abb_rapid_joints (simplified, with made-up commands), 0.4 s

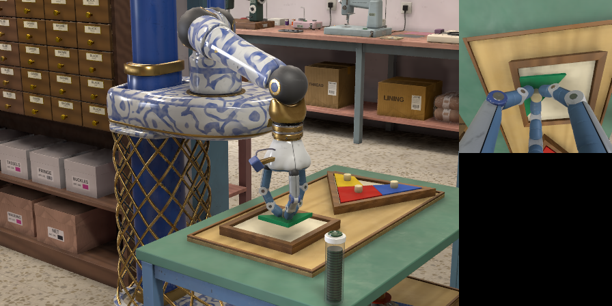R joints -119 -82 -117 56 -67 73 -155, 549 -374 76, 0 0 -100, -81 59 0, 12, tips 0 -12 146, 12 7 146, -14 8 146. Torso joints 524. Base. Camera 1363 -1556 578, -61 75 -26, 78 63 -1
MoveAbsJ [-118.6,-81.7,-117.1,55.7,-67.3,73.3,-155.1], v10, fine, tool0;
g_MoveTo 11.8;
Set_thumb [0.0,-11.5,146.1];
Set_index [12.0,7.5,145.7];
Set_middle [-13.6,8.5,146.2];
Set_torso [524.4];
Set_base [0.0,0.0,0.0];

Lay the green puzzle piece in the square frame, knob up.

MoveAbsJ [-118.9,-81.9,-117.2,55.1,-67.7,73.2,-155.6], v10, fine, tool0;
g_MoveTo 0.0;
Set_thumb [0.0,-0.5,141.1];
Set_index [-2.0,-0.5,137.7];
Set_middle [1.4,-1.5,137.2];
Set_base [-0.1,0.0,0.0];
